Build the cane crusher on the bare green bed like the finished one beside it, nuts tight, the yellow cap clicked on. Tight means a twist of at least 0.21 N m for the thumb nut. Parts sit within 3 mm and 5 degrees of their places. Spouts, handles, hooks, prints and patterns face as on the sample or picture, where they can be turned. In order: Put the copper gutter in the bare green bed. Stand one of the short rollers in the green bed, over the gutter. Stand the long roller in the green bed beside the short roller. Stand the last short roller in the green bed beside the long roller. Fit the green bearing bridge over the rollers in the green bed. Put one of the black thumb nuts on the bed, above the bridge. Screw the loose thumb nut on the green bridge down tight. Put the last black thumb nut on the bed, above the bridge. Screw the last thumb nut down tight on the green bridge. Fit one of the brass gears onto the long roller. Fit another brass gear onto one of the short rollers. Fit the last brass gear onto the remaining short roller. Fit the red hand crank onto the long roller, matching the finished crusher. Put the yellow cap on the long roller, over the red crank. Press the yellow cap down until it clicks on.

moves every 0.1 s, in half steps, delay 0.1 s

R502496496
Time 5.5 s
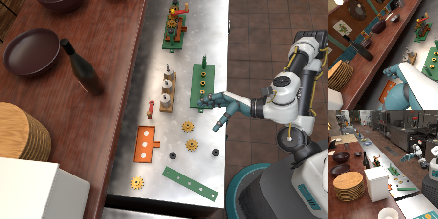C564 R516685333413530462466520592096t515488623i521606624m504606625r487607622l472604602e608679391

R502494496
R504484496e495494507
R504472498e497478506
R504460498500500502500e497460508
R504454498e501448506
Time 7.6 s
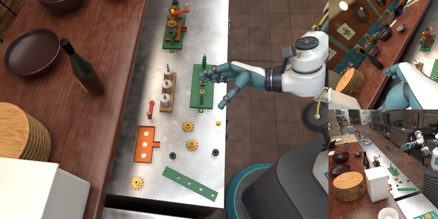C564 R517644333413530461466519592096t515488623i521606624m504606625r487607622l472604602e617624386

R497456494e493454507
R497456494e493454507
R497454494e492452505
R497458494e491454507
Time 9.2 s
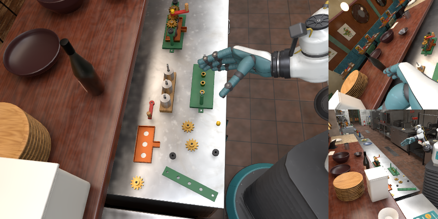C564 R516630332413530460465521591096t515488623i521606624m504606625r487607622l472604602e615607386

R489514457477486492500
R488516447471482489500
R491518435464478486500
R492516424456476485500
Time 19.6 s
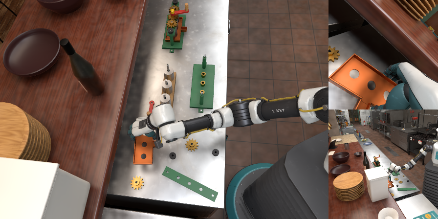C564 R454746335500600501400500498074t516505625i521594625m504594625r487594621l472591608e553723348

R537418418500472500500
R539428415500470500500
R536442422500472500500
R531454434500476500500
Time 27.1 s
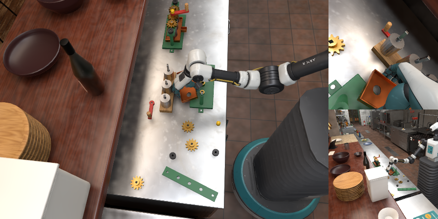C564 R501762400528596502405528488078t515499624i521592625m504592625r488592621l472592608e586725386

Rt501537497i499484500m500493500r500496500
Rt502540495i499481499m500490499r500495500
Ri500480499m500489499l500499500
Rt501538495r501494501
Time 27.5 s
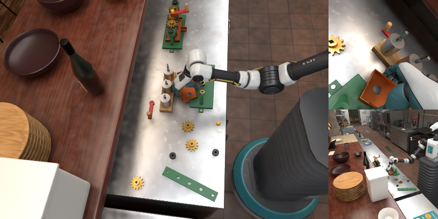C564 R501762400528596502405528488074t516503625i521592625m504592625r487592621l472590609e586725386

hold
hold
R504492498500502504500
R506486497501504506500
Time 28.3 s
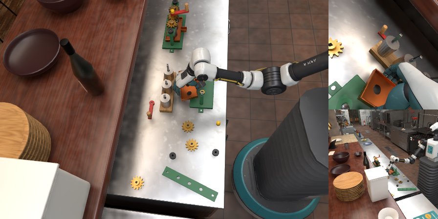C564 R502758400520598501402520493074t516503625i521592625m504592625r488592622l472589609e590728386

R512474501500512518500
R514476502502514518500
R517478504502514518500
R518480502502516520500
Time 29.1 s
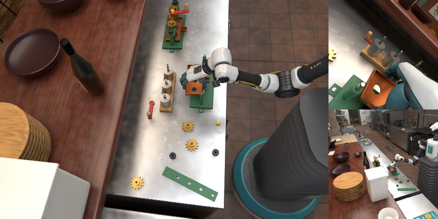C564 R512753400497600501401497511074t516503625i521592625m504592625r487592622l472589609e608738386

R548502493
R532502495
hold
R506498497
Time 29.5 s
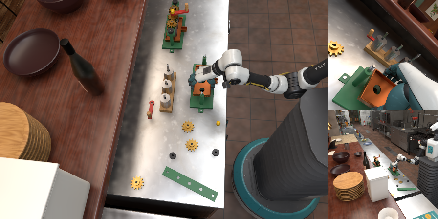C564 R519754400497600501401497511074t516503625i521592625m504592625r487592622l472589609e615740386

Rt499538495i499479500m501489499
hold
hold
R500500498504500500500
R500506498506500499500
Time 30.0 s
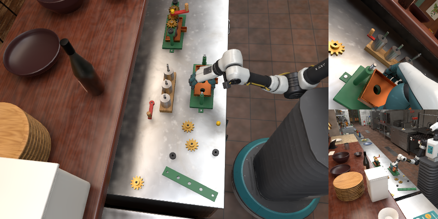C564 R519754400497600501401497511074t515503625i521592625m504592625r487592622l472589609e615740386

R500510496508500499500
R502512496508500499500
R502512496
R502510498
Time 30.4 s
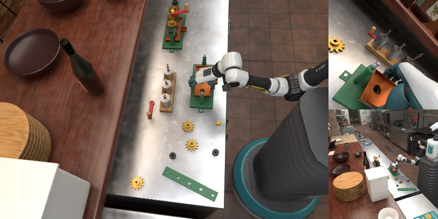C564 R518756400498600506401497511074t515503625i521592625m504592625r487592622l472589609e615741383

R500512498
R502518498
R502520498
R502516498
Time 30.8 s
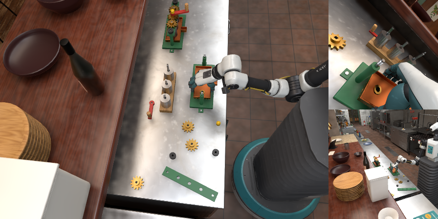C564 R518760400498600506401497511074t515503625i521592626m504592625r487592622l472589609e616741383

R502508500
R502506500
hold
hold
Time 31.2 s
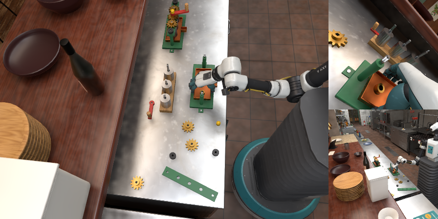C564 R518762400498600506401497511074t515503625i521592626m504592625r487592622l472589609e617741383

hold
Rt500519500i500489501m500494500r500497500
Rt501500500i500499500m500499500r500499500
Rt500498500i500502500m500502500r500502500l500502500
R502498498t500497500i500504500m500504500r500505500l500504499
Rt499493500i500506501m500508500r500509500l500511495
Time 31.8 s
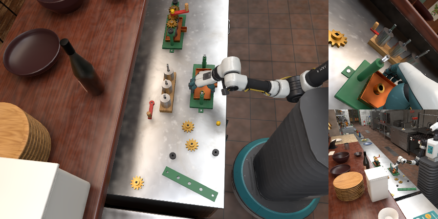C564 R518762400498600506401497511080t515500625i521594626m504594625r487595622l472591609e617741383

Rt499493500i500506500r500506500
hold
Rt500499500m500501500
R500492498
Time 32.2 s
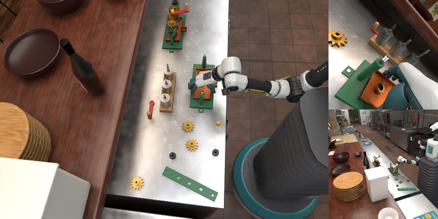C564 R518762400498600506401497511092t514493624i521597627m504601625r487601622l473597606e617741383

R500486498i500504498
R502474498i500505498
R502460498i500504498
R502448498
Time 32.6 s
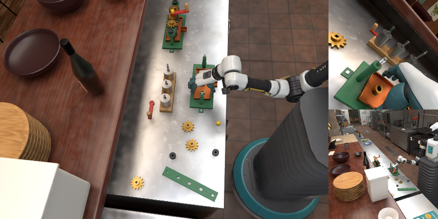C564 R518758400498600506401497511091t514493625i521597627m504601625r487601622l473597606e616741383

R500446498
R500452498
R500464498
R502478498
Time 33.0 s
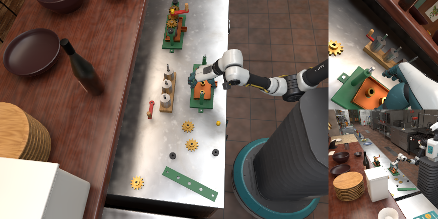C564 R518749400498600506401497511091t514493625i521597627m504601625r487601622l473597606e612740383

hold
hold
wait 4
R500498500
hold
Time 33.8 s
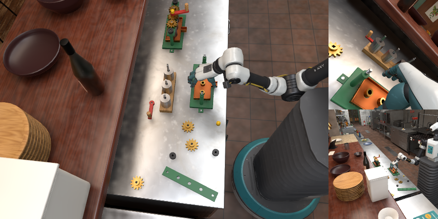C564 R518748400498600506401497511091t514493625i521597627m504601625r487601622l473598606e611739384

R502498498
hold
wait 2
Rt501499500i501505499r500493500l500501500
Rt501497499i502507498m501502500r500464493l501482504
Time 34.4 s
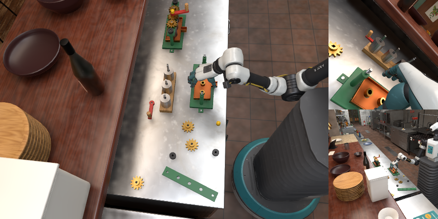C564 R518748400498600506401497511091t515493625i521597627m504601625r487599622l473598606e611739384

Rt500495499i503508498m502504500r502445471l505452494
Ri502506498m502505500r503454452l507443467
Rr503477455l504464452
Rl502489465
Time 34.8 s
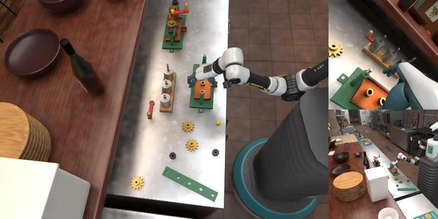C564 R518748400498600506401497511096t515488623i523605624m506606626r490541576l479537576e611739384

Rr500499491l499502484
Rl500501496
Rr500500498l500501497
hold
Rl501500499
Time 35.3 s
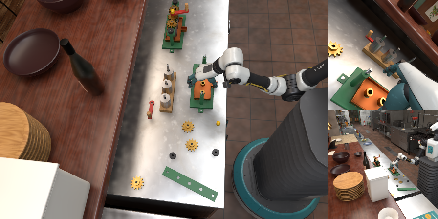C564 R518748400498600506401497511096t515488623i523605624m506606626r490540566l479539560e611739384

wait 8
R500488498
R500476498
R498456498
R493440495500498502500
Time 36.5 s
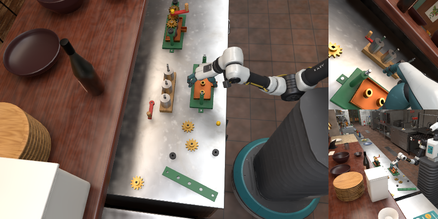C564 R518746400498600506401497511096t515488623i523605624m506606626r490540566l479539560e609739384

R475426491499490508500
R456424483497484512500t500510501i500493501m500494499
R437440477498476518500t500516501i500485501m500488500
R425464472496472519500t500514501i500486501m500488500
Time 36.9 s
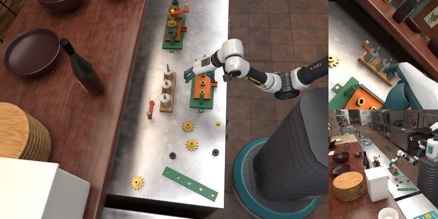C564 R512732398492600505400491503093t515494624i523601625m506602625r490540566l479539560e600734385

R410484469498468514500t500511500i500488500m500487500
R402492468497466508500i500496500m500490500
R400498468500466496500i500496500m500495500
R404504468501468486500t500503500i500499500m500499500
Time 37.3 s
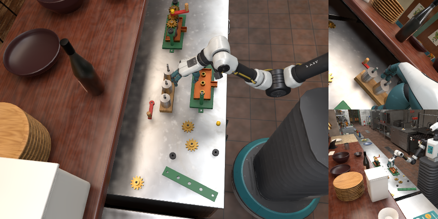C564 R493730392484599500403484482065t515508624i523587626m506587625r490540566l479539560e587726385

R412514471502472480500t500508500i500496500m500498500r500500499l500500499
R425526474504474479500t501500500i501499500m500499500r500501500l500501500
R448538479502482484500t500498500l500500501
R470550485503488492500i500501500r500500501l500500501
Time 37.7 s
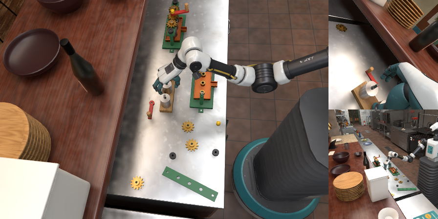C564 R477734387497600499407497463059t515511624i524584626m506586625r490540566l479539559e572711382

R489548493
R498534496500498500500
R502514498
R502504498
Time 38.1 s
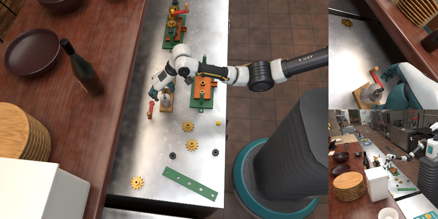C564 R474742386500600500408500460062t515509624i523585626m506586625r490540567l479539560e571710381

hold
hold
hold
hold
hold
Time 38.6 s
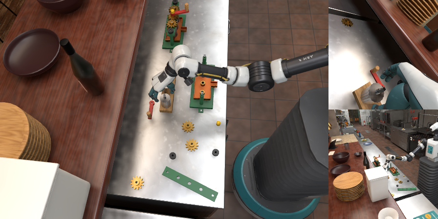C564 R474743386500600500408500460062t515509624i523585626m506586625r490540567l479539560e571710381

R504494498
hold
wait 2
R502504498502500500500
R502512498
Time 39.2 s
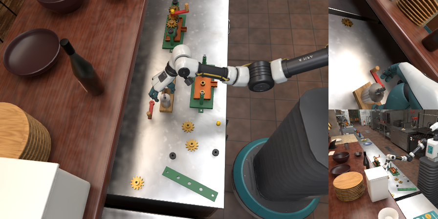C564 R474743386500600500408500460062t515509624i523585626m506586625r490540567l479539560e571710381

R502524498
R504530498
R504528498
R504520498
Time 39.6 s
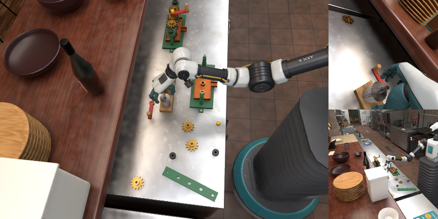C564 R474748386500600501408501460062t515509624i523585626m506586625r490540567l479539560e572711381

R502508498
hold
hold
Rt500506500i500495500m500494500
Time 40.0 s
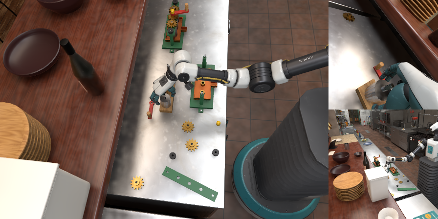C564 R474750386500600500408500460062t515509624i523585626m506586625r490540567l479539560e572711381

Rt500512500i500489500m500488500
Rt500512500i500489500m500488500
Rt500511500i500488500m500488500
Rt500504499i500497499m500498499r500500499l500500499
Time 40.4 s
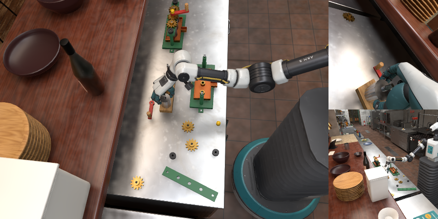C564 R474750386500600500408500460042t515518625i524575626m506574626r490540567l479539560e572711381

Rt502518496i499492498m500493497r500500497l500500497
Rt503532490i498486496m500487495l501500497
Rt504535489i498483496m500485495r500500497
Rt503536488i498480495m500482494r500500497l501501497
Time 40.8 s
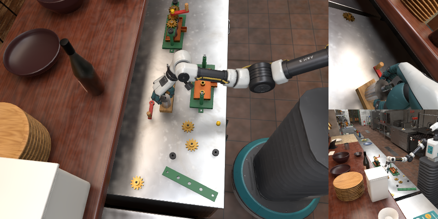C564 R474750386500600500408501460040t515520624i524575625m506574625r490540563l479539557e572712381

Rr500500497
Rr500500497l500500498
Rt504536488m499482494r500500497l500500498
hold
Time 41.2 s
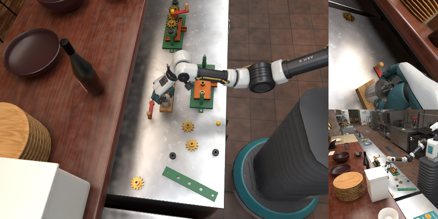C564 R474750386500600501408501460040t515520624i524575625m506574625r490540560l479540554e572711381

Rr500501497l500501498
R502490498
R502480498
R506460499i498480495r499501499l500501499
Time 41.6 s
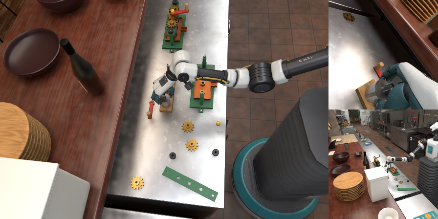C564 R474750386501600500408501460040t515520624i524575625m506574625r491541557l479541552e572711381

R514438501
R539434508500502500500
R574450518500502500500r500502499l500500499
R601470527500502500500
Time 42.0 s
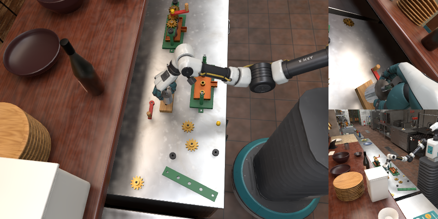C564 R481740388500600500408500461040t515520624i524575625m506574625r490542556l478542551e576716383

R616482532500502500500
R618484532500502500500
R618488530
R609494527500502498500
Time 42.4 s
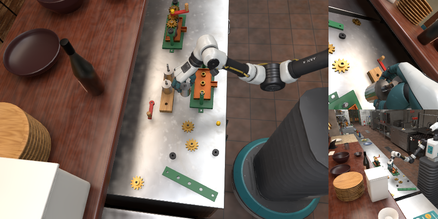C564 R504737394499600501407499462040t515520624i524574625m506573625r490543556l478542551e593729393

R595502524
R570508517
R539514508
R514514502
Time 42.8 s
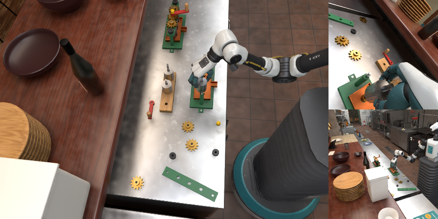C564 R518740398500600501407500463040t515520624i524574625m506573625r490543556l478542551e607733403

R502506500
hold
R502496498
hold
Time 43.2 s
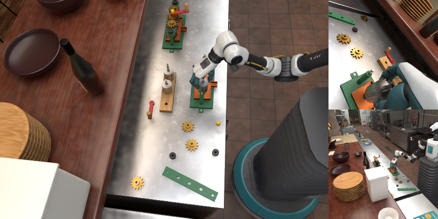C564 R518741398500600500407500463040t515520624i524574625m506573625r490543556l478542551e607733403

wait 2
R502498498
R502502498500500498500
R502506498
R502506496
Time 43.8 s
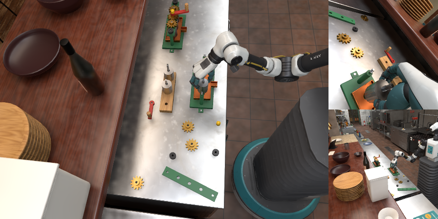C564 R518743398501600500407501463040t515520624i524574625m506573625r490543556l478542551e608733403

R502510496
R502512498
R502514498
R502510498
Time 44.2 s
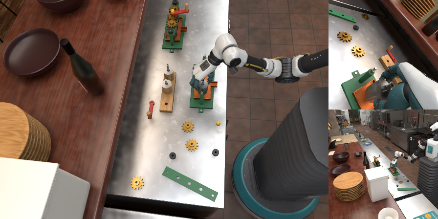C564 R518746398501600500407501463040t515520624i524574625m506573625r490543556l478542551e609734402

R502504498
hold
hold
R504496498t503528492i498485497m500487496
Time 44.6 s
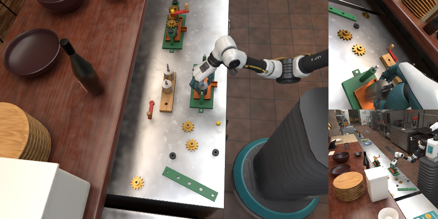C564 R518748398501600500407501463040t515519624i524575625m506574625r490543556l478542551e609735401

Rt501510498i499495499m500495499
Rt500499500i500501500m500501500
Rt500497500i500503500m500503500
R502496498t500495500i500505500m500505500
Rt500490500i500509500m500509500r500498504l500499504
Rt500494500i500506500r500499503l500499503
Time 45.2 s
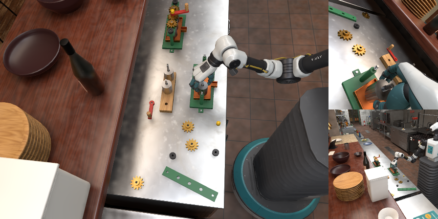C564 R518747398501600500407501463049t515515624i524579625m506578625r490543556l478542551e609735401

Ri500501500m500503500r500498507l501498506
Rt500501500m500499500r500499504l501500503
Rr500500504l500500503
Rr500500502l500500502
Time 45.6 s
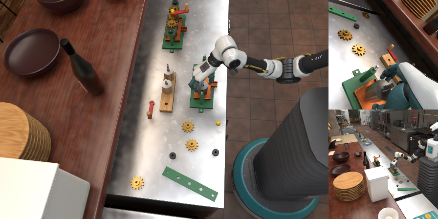C564 R518747398501600500407501463057t515511624i524582625m506583625r490541563l478540557e609735402

Rr500499503
Ri499500500r500500502
Rr500500502l501500501
R502492498r500500501
R502482498
R502462498l500499501
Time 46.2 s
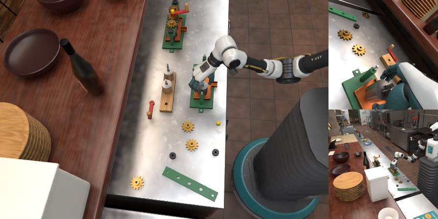C564 R518747398501600500407501463057t515511624i523582625m506582625r490540566l479540559e609734402

R500442498
R490422505500504504500
R477406514499510508500
R459414527496516515500t500497500i500503500m500503500
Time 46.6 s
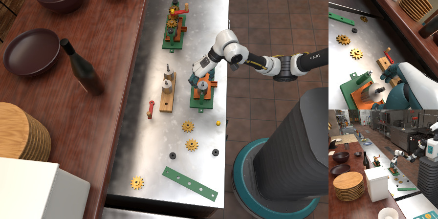C564 R517735399500600500406500465057t515511624i523582625m506582625r490540566l479539560e603730405

R440438539494522521500
R425466548494528523500
R413482555496534517500
R406494558499536506500
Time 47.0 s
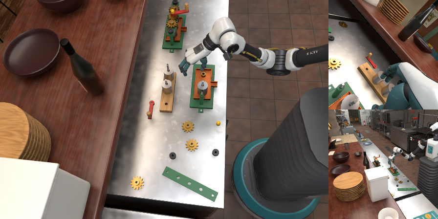C564 R504724407487599497403486480062t515508624i523585625m506585625r490540566l479539560e596725407

R403502557501534492500
R409518552502532484500
R420540545502528480500
R441560534502522482500
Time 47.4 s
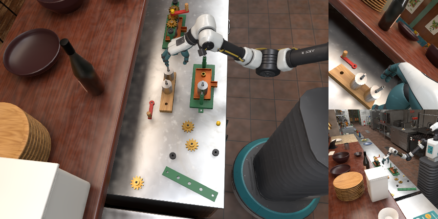C564 R485727419493600499400493503062t515508624i523585625m506585625r490540566l479539560e579714400

R466570520503514490500
R487564507502506496500
R500548500
R502526498
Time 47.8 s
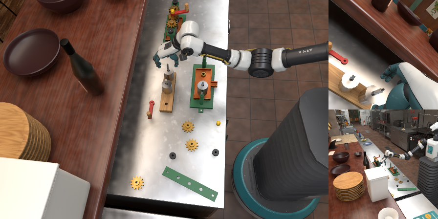C564 R479740423500600500401500511062t515508624i523585625m506585625r490540566l479539560e576712397

R502510498502500500500
hold
hold
hold
